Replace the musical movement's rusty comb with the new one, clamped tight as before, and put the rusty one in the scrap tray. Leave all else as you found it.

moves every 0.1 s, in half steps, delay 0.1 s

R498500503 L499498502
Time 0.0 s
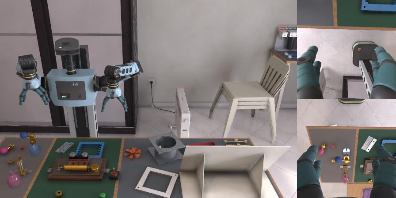C527 R350673577500600500600500502112t519434631i519566631m481566631r481434631e318654637 L452694598500600500400500497112t519566631i519434631m481434631r481566631e478660668

R498496503e503500499 L499494502
R498486503e503490499 L499486502e499486497
R496472502e501474498 L496472502e499472497
R496456502e503460499 L496456502e499456497
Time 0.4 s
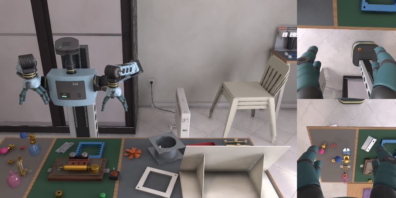C527 R350671577500600500600500502112t519434631i519566631m481566631r481434631e319652637 L452692598500600500400500497112t519566631i519434631m481434631r481566631e478658668

R498444503e510452499 L498442503e497446498
R498432503e522448502 L498430503e495440497
R498432503e520448502 L499430502e495440497
R498438503e509446501 L499436502e496442495
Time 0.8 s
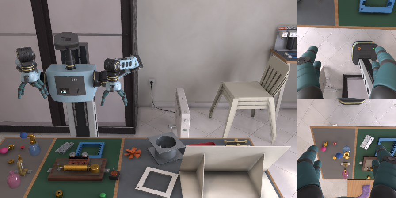C527 R350660577500600500600500502112t519434631i519566631m481566631r481434631e321643637 L452681598500600500400500497112t519566631i519434631m481434631r481566631e477648668

R498442503e503446499 L497440501e498442496
R496442502e501446498 L496440502e497442498
R496444502e501446498 L496442502e498442499
R498442503e501446498 L498442503e498442499
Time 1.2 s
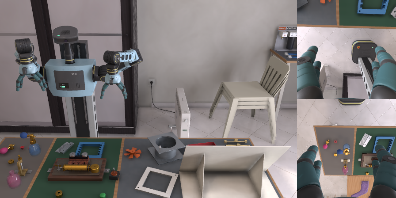C527 R349649577500600500600500502112t519434631i519566631m481566631r481434631e321633638 L452670598500600500400500497112t519566631i519434631m481434631r481566631e477638668

R498444503e499446497 L498444503e499444497
R498442503e501446498 L499442502e499444497
R498444503e498446496 L498444503e499444497
R496452502e489446496 L496450502e499446497
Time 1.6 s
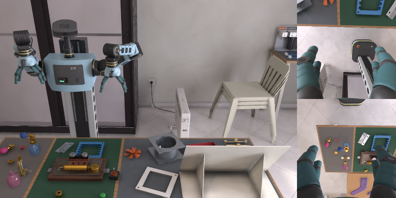C527 R350640577500600500600500502112t519434631i519566631m481566631r481434631e321623637 L452661598500600500400500497112t519566631i519434631m481434631r481566631e477628668

R495464504e481452496 L496462502e501454498
R495480504e486470496 L497478501
L499490502
hold
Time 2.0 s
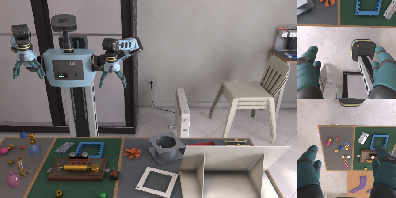C527 R349636577500600500600500502112t519434631i519566631m481566631r481434631e318616637 L452657598500600500400500497112t519566631i519434631m481434631r481566631e478622668

hold
hold
R497498505
hold
B502503499
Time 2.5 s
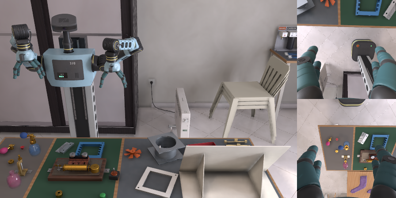C527 R349636577500600500600500502112t519434631i519566631m481566631r481434631e318617637 L452657598500600500400500497112t519566631i519434631m481434631r481566631e478622668

B506510497
B512518494
B518526492
B524534490
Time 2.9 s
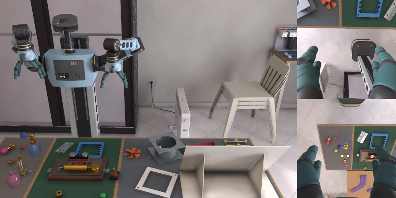C527 R353636573500600500600500501112t519434631i519566631m481566631r481434631e324617634 L457656593500600500400500499112t519566631i519434631m481434631r481566631e484622662

B528541487
B532547485
B535551484
B537554483
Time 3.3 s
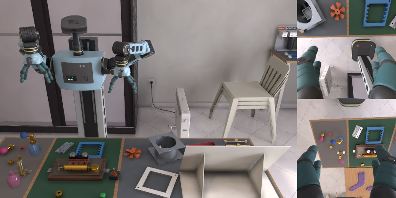C527 R367636561500600500600500497112t519434631i519566631m481566631r481434631e340617623 L471657577500600500400500503112t519566631i519434631m481434631r481566631e501622644

B539557482
B541559481
B541559481
B540557482
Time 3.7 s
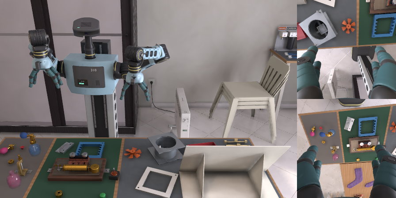C527 R387636542500600500600500490112t519434631i519566631m481566631r481434631e360617608 L491657552500600500400500509112t519566631i519434631m481434631r481566631e522622621

B538555483
B535552484
B532547485
B528541487
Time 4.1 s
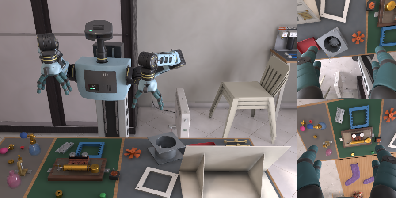C527 R399636529500600500599501486112t519434631i519566631m481566631r481434631e377616594 L504657534500600500401500513112t519566631i519434631m481434631r481566631e539622599

B524535489
B519528491
B514520493
B508511496
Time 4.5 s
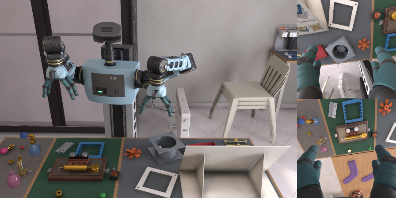C527 R406636520499600500599501484112t519434631i519566631m481566631r481434631e386616586 L512657522500600500401500516112t519566631i519434631m481434631r481566631e549622586

R495500509
hold
hold
hold
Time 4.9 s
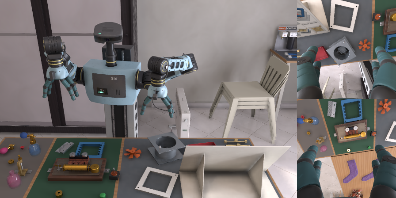C527 R406635520500600500599500483112t519434631i519566631m481566631r481434631e387616585 L511656522500600500401500516112t519566631i519434631m481434631r481566631e549622585

hold
hold
hold
hold
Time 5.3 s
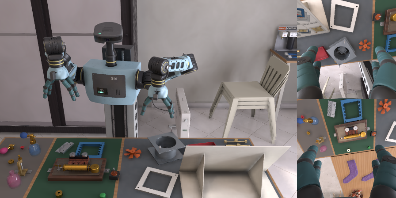C527 R407636520500600500599501483112t519434631i519566631m481566631r481434631e388617585 L512657522500600500401500516112t519566631i519434631m481434631r481566631e550622585

R500518504500502500500t500503500i500497500m500497500r500503500
R508540502500506500500t500512500i500488500m500488500r500512500
R515572502500510500500
R518596501500514500500t500511500i500489500m500489500r500511500
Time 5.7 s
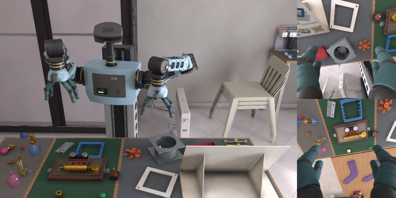C527 R408641520499600501598501481097t519444631i519557632m481557632r481443632e383616586 L512657522500600500401500516112t519566631i519434631m481434631r481566631e550622585

R521612501498518499500t500511499i500490499m500490499r500510499
R523620500498518499500t500511500i500489500m500489500r500511500
R525624501499518497500t500511500i500489500m500489500r500511500
R528624500499518497500t500512500i500488500m500488500r500512500
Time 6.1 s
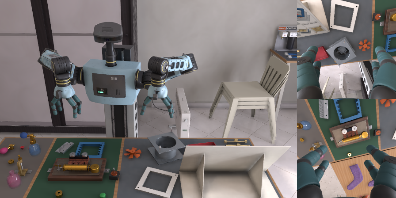C527 R412662519499600500596501470072t519457631i519545631m481545631r481455631e375618585 L512657522500600500401500516112t519566631i519434631m481434631r481566631e550622585

R526624499501518498500t500510500i500489500m500489500r500511500
R526624499500518500500t500505500i500496500m500496500r500504500
R528622500500518500500t500503500i500495500m500495500r500505500
R531616500498518499500t500504499i500494499m500494499r500506499e516532477
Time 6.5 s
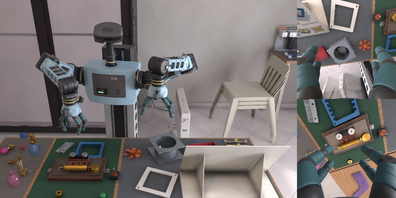C527 R417684518499600501592501460055t519466631i519537631m481537631r481463631e374624581 L512657522500600500401500516112t519566631i519434631m481434631r481566631e550622585

R529592499498516499500t500512498i500481497m500481497r500519497
R527566498498512499500t500505499i500493499m500493499r500507499
R516536500t500497501i500503501m500503501r500497501
R508516502i500508501m500508501r500492501
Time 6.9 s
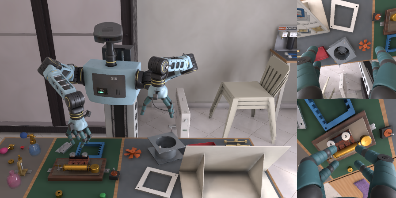C527 R422697518499600501588501453038t519472630i519527630m481527630r481473630e377628578 L512657522500600500401500516112t519566631i519434631m481434631r481566631e550622585

R501504503
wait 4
R498498503
R497496505
hold
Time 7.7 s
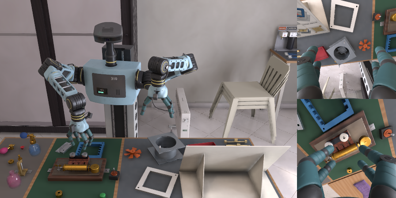C527 R422698518499600500588501453049t519467631i519533631m481533631r481467631e377628578 L512657522500600500401500516112t519566631i519434631m481434631r481566631e550622585

hold
hold
R497516505500504500500t500505500i500495500m500495500r500505500
R494536510500508500500
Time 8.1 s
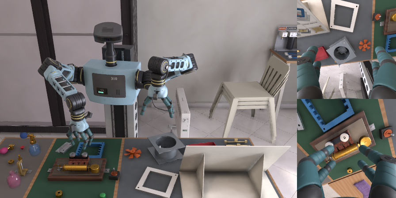C527 R422699518499600500588501452045t519470631i519531631m481531631r481469631e377628578 L512657522500600500401500516112t519566631i519434631m481434631r481566631e550622585

R490560513500512500500t500505500i500495500m500495500r500505500
R489574514500514500500t500504499i500495499m500495499r500505499
R492570514t500513496i500482495m500482495r500518495
R494560510500508500500t500505499i500493499m500493499r500507499
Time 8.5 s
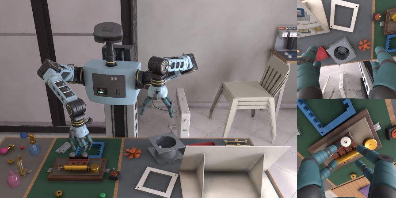C527 R421710520499600501584501446031t519476630i519524630m481524630r481476630e376631577 L512657522500600500401500516112t519566631i519434631m481434631r481566631e550622585

R497544505t500497501i500502501m500502501r500498501
R497536505t500493502
R498522503
R498510503i500503501m500503501r500497501
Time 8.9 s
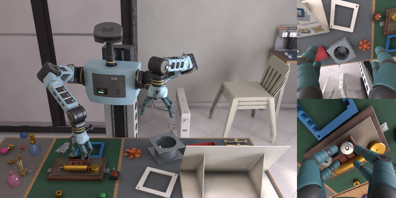C527 R420717521499600501583501445034t519474631i519525631m481525631r481476631e376633576 L512657522500600500401500516112t519566631i519434631m481434631r481566631e550622585

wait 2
Rr500499500
Rt500506500i500495500m500495500r500505500
Rt500510500
Rt500505500i500495500m500495500r500505500
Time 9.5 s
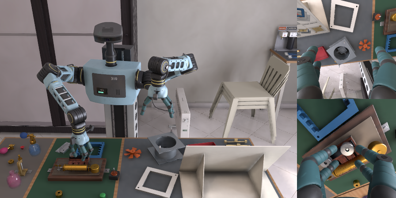C527 R420717521499600501583501445028t519479631i519523631m481523631r481478631e376634576 L512657522500600500401500516112t519566631i519434631m481434631r481566631e550622585

Rt500505500i500495500m500495500r500505500
Rt500501500i500499500m500497500r500502500
Rt500507498i500489497m500490497r500510497
Rt500513495i500479492m500482493r500518493
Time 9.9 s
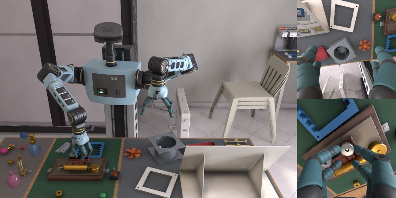C527 R421717521499600501583501445024t519481631i519522632m481519631r481481631e376634576 L512657522500600500401500516112t519566631i519434631m481434631r481566631e550622585

Rt500517493i500473488m500477489r500523489
R499498502498492499500m500483491
R505498499498452499500t500517494i500474489m500489495r500511495
R512498496500406500500
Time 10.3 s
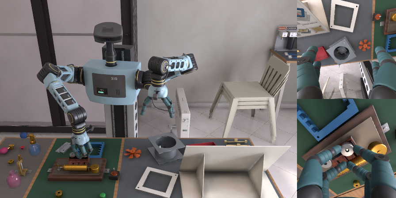C527 R421717521499600500587501451020t519483630i519520631m481506626r481494626e375634576 L512657522500600500401500516112t519566631i519434631m481434631r481566631e550622585

R518498497500372500500t500516494m500490496r500509496
R521498501500358500500
R522498506500356500500t500515494i500477491m500492496r500508496
R522498511500356500500t500513495i500480492m500495497r500505497
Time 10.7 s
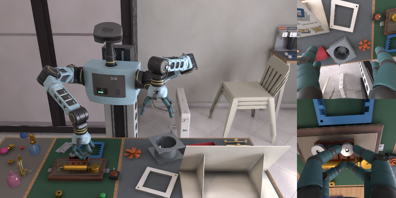C527 R424717520499600500596501528020t519483631i519519631m481506627r481494627e375638574 L511657522500600500401500516112t519566631i519434631m481434631r481566631e550622585

R521498515500356500500t500512496i500483494m500497499r500503499
R518498520501354498500t499511496i500484494m500498499r500502499
R513498524501354498500i500485495
R510498527501354498500m500498499r500502499e486508501
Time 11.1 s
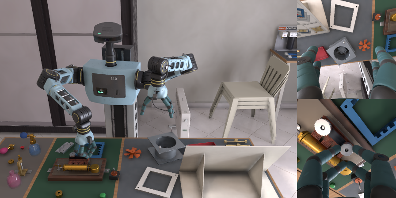C527 R426717522499600500551500586021t519482631i519519631m481506627r481493627e374641574 L511657522500600500401500516112t519566631i519434631m481434631r481566631e550622585

R506498529500356500500
R501498529500356500500t500513495i500484494m500496498r500504498
R497498528500356500500t500514495
R491498527501356498500i500483494m500495498r500505498
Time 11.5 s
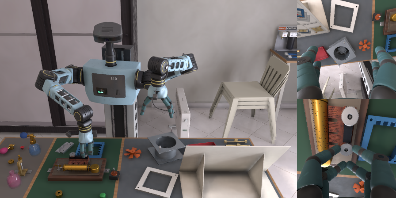C527 R427717525499600499468500595021t519481631i519519631m481506627r481493627e370642574 L512657522500600500401500516112t519566631i519434631m481434631r481566631e550622585

R486498527500354500500t499515495i500482493m500494497r500506497
R482498522500354500500
R480498518500354500500
R477498514502356501500e478512505
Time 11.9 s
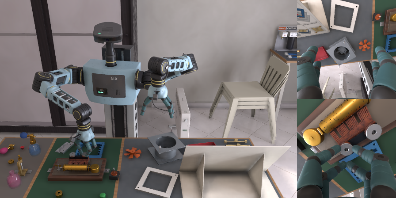C527 R424717528500600499404501527021t519482631i519519631m481506627r481494627e365645575 L512657521500600500401500516112t519566631i519434631m481434631r481566631e550622585

R476498509502356501500e484510504
R478498505502362501500t500514495i501482493m500496498r500505498
R482498506500402500500
Rt499512496i501482494m500497499r500503499
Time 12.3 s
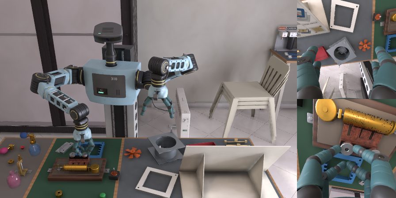C527 R422717528500600500410500456021t519483631i519520631m481506627r481494627e362647576 L512657522500600500401500516112t519566631i519434631m481434631r481566631e550622585

R492500509500484500500i501483494
Rt499511496i501483494m500498499r500502499
Rt499510497i501484495m500499500r500501500
R495498509t500507498i501488497
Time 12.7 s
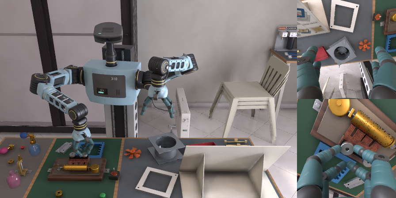C527 R421717528501600499417500444022t519483631i519521632m481507627r481493627e362647576 L512657522500600500401500516112t519566631i519434631m481434631r481566631e550622585

R495498509502502501500t500502499i500496499m500499500r500501500
R495500509502508501500t500499500i500501500m500501500r500499500
R499500509502526501500t500497500i500503500m500503500r500497500
R504500509500550500500t500496500i500505500m500505500r500495500
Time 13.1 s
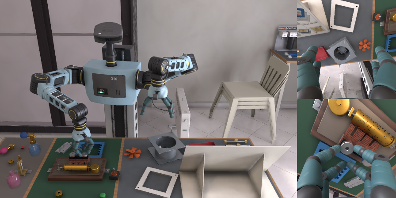C527 R421717528500600500415500448025t519480631i519522632m481508628r481492628e362647576 L512657522500600500401500516112t519566631i519434631m481434631r481566631e550622585

R510500506500582500500t499494500i500505500m500512502r500488502
R516502505500610500500i500501500m500512503r500488503
R520502502500626500500t499498500i500499499m500511503r500489503
R521502501500634500500e524486496
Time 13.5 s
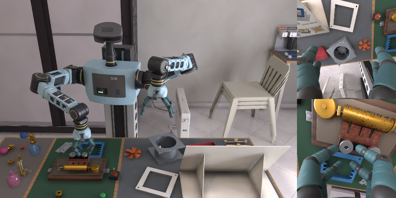C527 R423717529500600500400500493034t519475631i519526632m481518630r481482630e364646575 L512657522500600500401500516112t519566631i519434631m481434631r481566631e550622585

R519500495500634500500m500504501r500496501
R517500491498636499500
R514500488500634500500r500498500
R512502484500634500500m500501500
